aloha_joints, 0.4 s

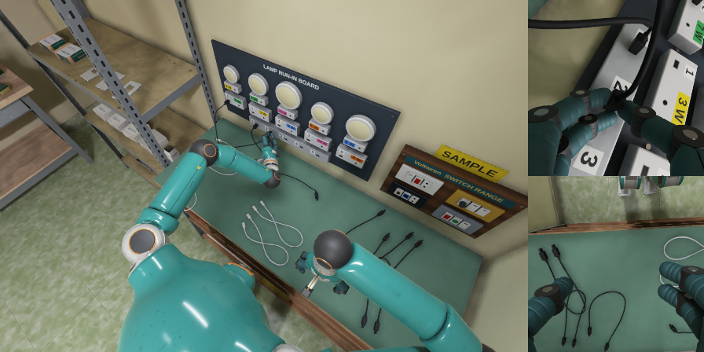R joints 112 78 -50 137 126 -100 1, 284 -179 283, 0 0 -100, 0 100 0, 80, tips 0 -49 146, 12 47 146, -12 47 146. L joints 108 43 -123 83 19 -92 -17, 705 316 142, 77 64 -2, -27 36 89, 1, tips 0 10 144, 12 -12 146, -12 -6 146. Torso joints 435. Base. Camera 96 -203 1024, 40 38 -83, 61 -79 -7
[1.892, 0.747, -2.142, 1.446, 0.334, -1.604, -0.298, 0.01, 0.000, 0.010, 0.144, 0.012, -0.012, 0.146, -0.012, -0.006, 0.146, 1.958, 1.366, -0.864, 2.398, 2.196, -1.748, 0.021, 0.63, 0.000, -0.049, 0.146, 0.012, 0.047, 0.146, -0.012, 0.047, 0.146, 0.435, 0.000, 0.000, 0.000]

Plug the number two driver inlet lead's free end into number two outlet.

[1.884, 0.731, -2.135, 1.394, 0.336, -1.572, -0.314, 0.00, 0.000, -0.005, 0.137, 0.012, 0.009, 0.135, -0.012, 0.007, 0.139, 1.956, 1.365, -0.865, 2.395, 2.194, -1.748, 0.018, 0.63, 0.000, -0.049, 0.146, 0.012, 0.048, 0.146, -0.012, 0.048, 0.146, 0.435, 0.000, 0.000, 0.000]
